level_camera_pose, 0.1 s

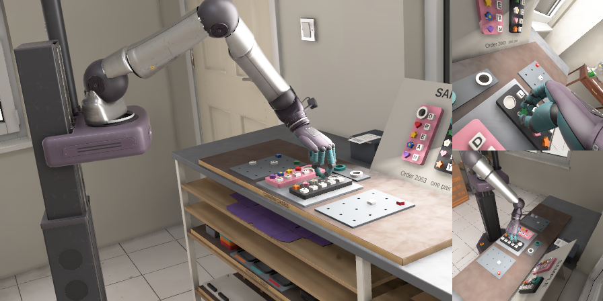R 209 570 1601, 0 100 0, 71 0 -71, 10, tips 15 33 125, 24 58 126, 6 57 125, -10 43 56, -22 42 50. Base. Camera 639, -3 29 96, 99 10 0
R552643650500600500571500429010t500500500i500500500m500500500r500500500l500500500 B500500500

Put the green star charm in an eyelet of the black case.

R552644650500600500571500429000t501511497i499495498m500495498l501499501
